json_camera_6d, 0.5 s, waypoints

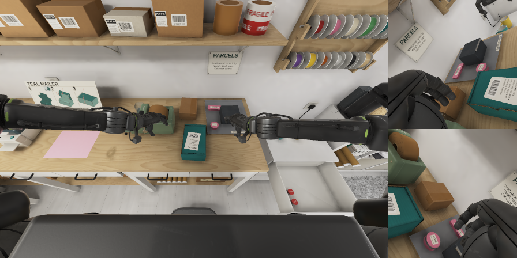R 172 -2 606, -8 44 89, -44 -82 37, 40, tips 13 3 98, 13 75 99, 5 36 63, -8 33 55, -18 33 50. L -154 -1 582, 12 47 87, -68 68 -27, 60, tips 13 -3 105, 17 -75 105, 3 -76 105, -11 -76 102, -23 -77 91. Base. Head 0 54. Camera 1585, 0 -58 -81
{"right": {"position": [0.172, -0.002, 0.606], "rotation": [-0.895, 0.363, -0.258, -0.439, -0.819, 0.369], "gripper": 0.040, "thumb": [0.013, 0.003, 0.098], "index": [0.013, 0.075, 0.099], "middle": [0.005, 0.036, 0.063], "ring": [-0.008, 0.033, 0.055], "little": [-0.018, 0.033, 0.050]}, "left": {"position": [-0.154, -0.001, 0.582], "rotation": [0.725, 0.561, -0.400, -0.678, 0.681, -0.275], "gripper": 0.060, "thumb": [0.013, -0.003, 0.105], "index": [0.017, -0.075, 0.105], "middle": [0.003, -0.076, 0.105], "ring": [-0.011, -0.076, 0.102], "little": [-0.023, -0.077, 0.091]}, "base": [0.000, 0.000, 0.000], "head": [0.002, 0.950]}

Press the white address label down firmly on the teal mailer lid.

{"done": true}
